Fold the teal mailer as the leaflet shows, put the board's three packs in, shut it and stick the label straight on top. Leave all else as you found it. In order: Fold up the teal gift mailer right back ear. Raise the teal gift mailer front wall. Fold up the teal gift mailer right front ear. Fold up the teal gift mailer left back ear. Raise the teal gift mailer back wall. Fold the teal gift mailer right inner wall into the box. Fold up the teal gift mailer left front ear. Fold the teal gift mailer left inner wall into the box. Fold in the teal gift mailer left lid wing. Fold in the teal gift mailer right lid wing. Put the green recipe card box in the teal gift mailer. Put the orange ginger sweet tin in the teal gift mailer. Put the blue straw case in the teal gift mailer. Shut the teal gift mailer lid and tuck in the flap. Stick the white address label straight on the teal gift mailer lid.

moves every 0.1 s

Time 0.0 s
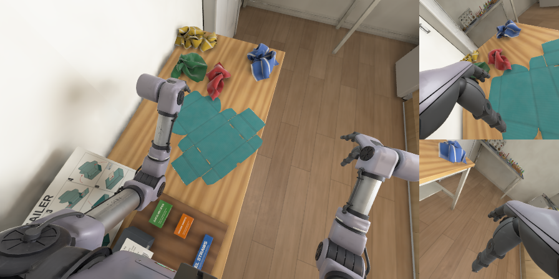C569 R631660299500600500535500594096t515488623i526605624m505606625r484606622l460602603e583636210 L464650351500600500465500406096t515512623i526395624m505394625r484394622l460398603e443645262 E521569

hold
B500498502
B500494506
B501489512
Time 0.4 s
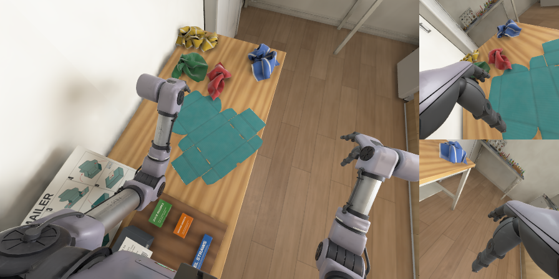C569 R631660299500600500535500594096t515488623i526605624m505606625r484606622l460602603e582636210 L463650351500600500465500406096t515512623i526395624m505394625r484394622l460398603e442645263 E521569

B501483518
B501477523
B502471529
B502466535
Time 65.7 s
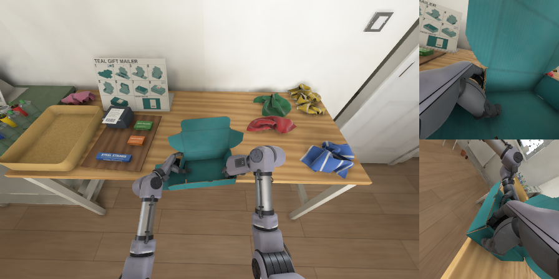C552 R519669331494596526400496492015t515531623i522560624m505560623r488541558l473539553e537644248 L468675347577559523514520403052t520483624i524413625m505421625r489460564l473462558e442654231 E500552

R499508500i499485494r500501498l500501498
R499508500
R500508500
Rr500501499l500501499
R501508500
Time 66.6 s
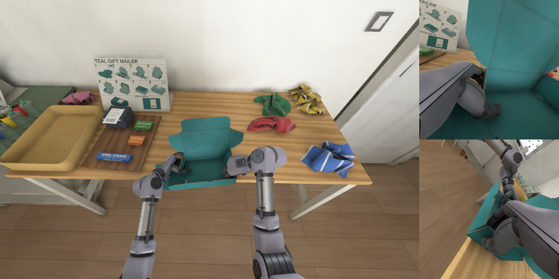C552 R519669331494596526400496492014t515531623i522561624m505561623r488543556l472540551e538644247 L468674347577559523514520403052t520484624i524413625m505421625r489460564l473462558e442654231 E500552

R502507500503501504500
R503506499505501508500
R503505499506501511500
R502505499506501512500
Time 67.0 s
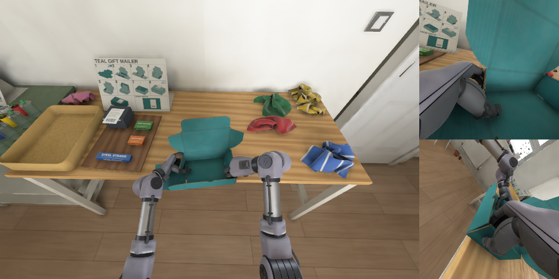C552 R520669331484593532401485493013t515533622i522562624m505561623r488543556l472540551e544647244 L468674347577559524514520403052t520483624i524413625m505421625r489460564l473462558e442654231 E500552

R502504498506501512500
R501504499506501511500t505531485i499483493m500484492
R501503499505502509500
R500502499504501507500
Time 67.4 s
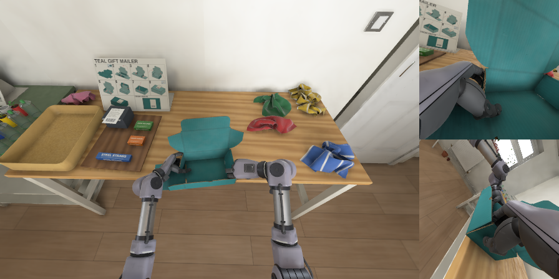C552 R521669331472588539404472493012t514535621i522562624m505563625r488543556l472540551e551651238 L468674347577559524514520403052t520483624i524413625m505421625r489460564l473462558e442654231 E500552

R500502499502501505500t506529487i499482493m500482490
R499502500
hold
hold
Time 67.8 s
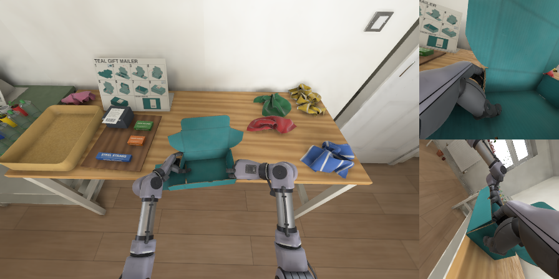C552 R521669331468585541406468494008t514536621i522559624m505561624r488543556l472540551e553651237 L468674347577559524514520403052t520484624i524412625m505420625r489460564l473462558e442654231 E500552

hold
R497502499501500499500t506527487i499489495m500486492
R497502499501500498500
R496504499501500497500
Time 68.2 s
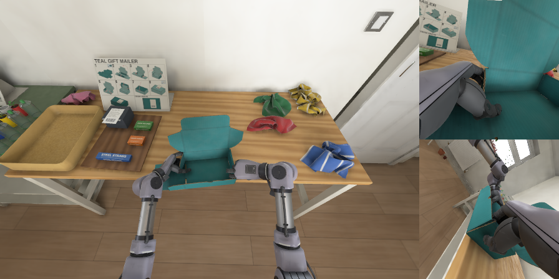C552 R521669331470586542405470493004t514538621i521556622m505558623r488543556l472540551e552651237 L468674347577559523514520403052t520484624i524412625m505420625r489460564l473462558e442654231 E500552

R496505499501500495500
R496505498502500496500
hold
R497505498500500502500
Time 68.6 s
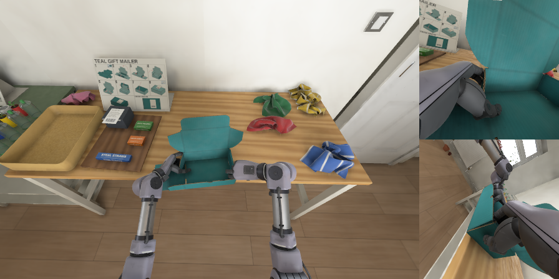C552 R521669331475586544403475493004t515538621i521556622m505558622r488543556l472540551e549651237 L468675347577559523514520403052t519484624i524412625m505421625r489460564l473462558e442654231 E500552

R498504499500500505500
R498503499500500507500
R498502498500501507500
R498501499500501506500
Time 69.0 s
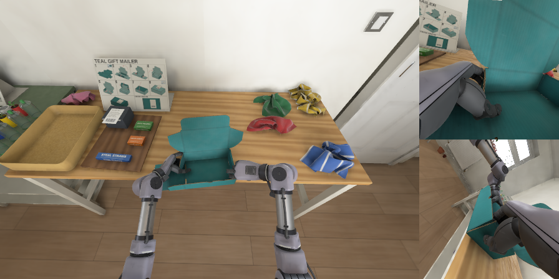C552 R521669331469584544405469493004t514538621i521556622m505559623r488543556l472540551e553652236 L468674347577559523514520403052t519484624i524412625m505421625r489460564l473462558e442654231 E500552

R498501499501500505500t507525488i499491496m500486491
hold
hold
hold
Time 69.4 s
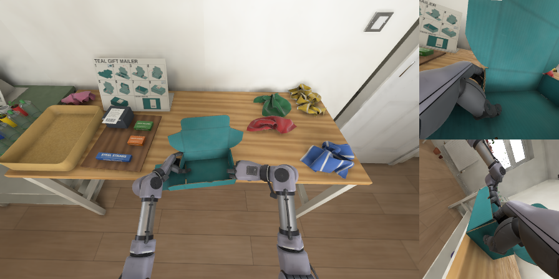C552 R521669331466583545407465493004t515538621i521556622m505559623r488543556l472540551e555652235 L468674347577559523514520403052t519484624i524412625m505421625r489460564l473462558e442654231 E500552

R496501500495499497500
R496501501490498492500
R495502502485497487500
R494504503480497483500
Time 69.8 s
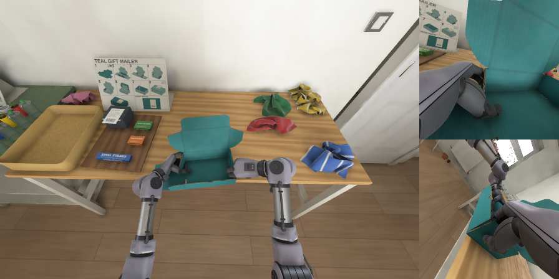C552 R521669331475591532403476494004t515538621i521556622m505558622r488543556l472540551e549648242 L468674347577559523514520403052t519484624i524412625m505420625r489460564l473462558e442654231 E500552

R493506503478496482500
R493507503478496482500
R494510502481498486500t504527486i499490496m500492498
R495513501485499492500
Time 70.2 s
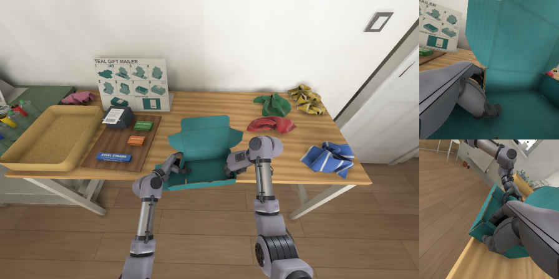C552 R520670332496600506400497493004t517537621i521555622m505556619r488543556l472540551e539637257 L468675347577559523514520403052t519484624i524412625m505421625r489460564l473462558e442654231 E500552

R496516500488500496500
R497517499491501498500
R498515498
R499511497496501500500t503530485
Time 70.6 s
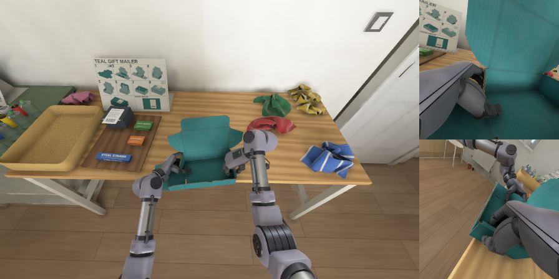C552 R520670332503600495400502491004t517535621i521554622m505555620r488543554l472540551e538633261 L468675347577559523514520403052t519484624i524412625m505421625r489460564l473462558e442654231 E500552

R499507497497501501500
R498504497498501501500
Rm500493497
Rt503529486
R498504498
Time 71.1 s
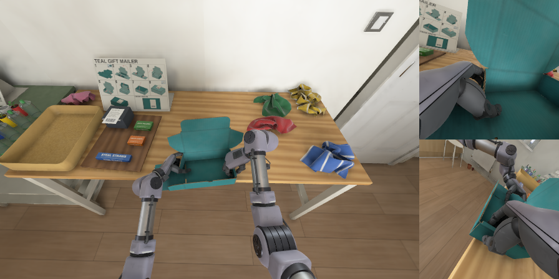C552 R520669332503600495400502492004t516536621i521555622m505555621r488543555l472540551e538633261 L468674347577559523514520403052t519484624i524412625m505421625r489460564l473462558e442654231 E500552

hold
hold
L501504497
L500501497
L498498497
